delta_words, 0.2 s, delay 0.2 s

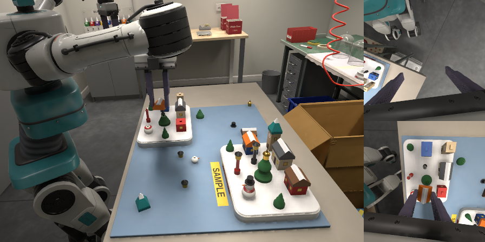R -99 344 713, -2 99 -13, 99 0 -11, 39. L -325 209 1092, 0 100 0, -55 0 83, 128. Base. Camera 473, -3 51 86, 100 6 0

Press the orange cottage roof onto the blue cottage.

R right 1 down 5 away 99 tipaway 1 ccw 5 close 10 L right 0 tipaway 0 B500500500
